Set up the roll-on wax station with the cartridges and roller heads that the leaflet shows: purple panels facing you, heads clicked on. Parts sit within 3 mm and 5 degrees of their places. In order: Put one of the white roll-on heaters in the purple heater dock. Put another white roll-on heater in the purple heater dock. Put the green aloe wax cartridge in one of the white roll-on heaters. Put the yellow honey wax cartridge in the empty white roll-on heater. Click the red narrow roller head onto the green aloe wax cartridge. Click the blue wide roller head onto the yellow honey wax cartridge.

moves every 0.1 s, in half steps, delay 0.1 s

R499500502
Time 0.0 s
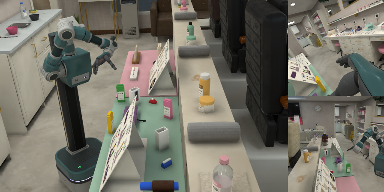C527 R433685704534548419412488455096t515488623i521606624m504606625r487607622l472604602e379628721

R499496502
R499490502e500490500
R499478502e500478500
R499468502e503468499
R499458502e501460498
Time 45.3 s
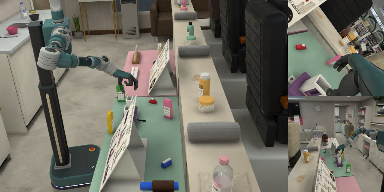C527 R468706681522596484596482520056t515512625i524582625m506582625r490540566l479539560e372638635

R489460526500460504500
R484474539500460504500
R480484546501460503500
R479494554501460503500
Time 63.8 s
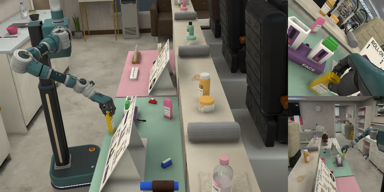C527 R442725640522596484595476482018t516526626i522559625m504559624r491540566l479539560e337643641

R508456511
R510434516500496500500
R514412525501494503500
R520400531501494503500
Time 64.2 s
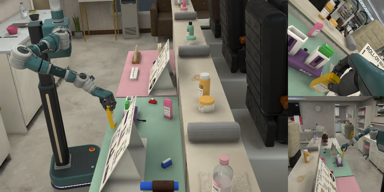C527 R444715641522596484596475484018t516526626i522558625m504559624r491540566l479539560e337637641

R525396538501494503500
R527398539501492503500
R531408548501490503500e522438509
R537422558499490502500
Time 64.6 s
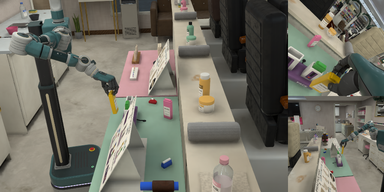C527 R449693650520597486597478490018t516526626i522558625m504558624r491540566l479539560e342617644

R547446570499492502500
R552470581500492504500
R559488590501492503500
R560498592501492503500
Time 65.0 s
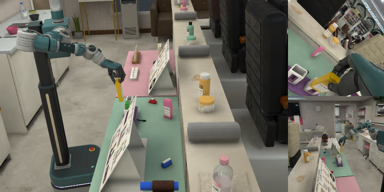C527 R458685663519597486598480495018t516526626i522558625m504558624r491540566l479539560e349617641

R553506584501492503500
R541512569501494503500
R526516545500496500500
R514520525
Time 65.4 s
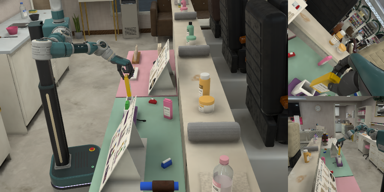C527 R468687678518598488598482500018t516526626i522558625m504558624r491540566l479539560e367627636

R503518511
R498512504
hold
R497500501
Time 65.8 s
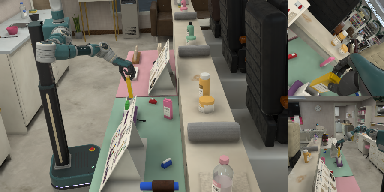C527 R469690680518598488598482500018t516526626i522558625m504558624r491540566l479539560e372630636

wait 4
R496498503
hold
R496498503
hold
hold
R497500501502502505500
R497502501502504510500
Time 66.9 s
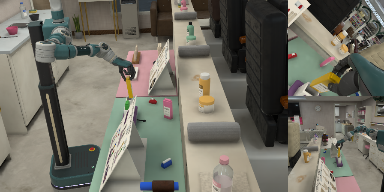C527 R469691680517598488599483499018t516526626i522558625m504558624r491540566l479539560e372630636

R497504501502504513500
R497502501502504513500
hold
hold
